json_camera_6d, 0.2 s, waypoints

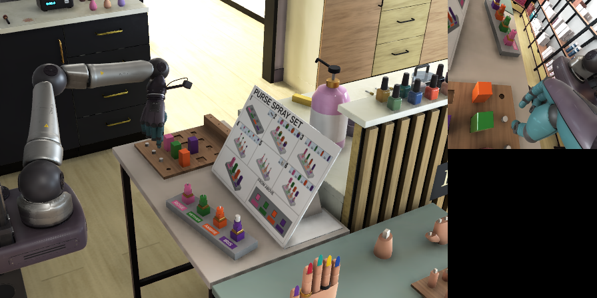R -210 -25 1884, -1 86 51, -6 51 -86, 14, tips 15 26 124, 15 67 126, 6 43 74, -10 41 66, -22 39 60. Base. Camera 1033, 1 -86 -51
{"arm": {"position": [-0.210, -0.025, 1.884], "rotation": [0.998, 0.036, -0.050, -0.061, 0.510, -0.858], "gripper": 0.014, "thumb": [0.015, 0.026, 0.124], "index": [0.015, 0.067, 0.126], "middle": [0.006, 0.043, 0.074], "ring": [-0.010, 0.041, 0.066], "little": [-0.022, 0.039, 0.060]}, "base": [0.000, 0.000, 0.000]}

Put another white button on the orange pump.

{"arm": {"position": [-0.210, -0.021, 1.886], "rotation": [0.998, 0.036, -0.050, -0.062, 0.510, -0.858], "gripper": 0.014, "thumb": [0.015, 0.026, 0.124], "index": [0.015, 0.067, 0.126], "middle": [0.006, 0.044, 0.073], "ring": [-0.010, 0.041, 0.066], "little": [-0.022, 0.039, 0.060]}, "base": [0.000, 0.000, 0.000]}
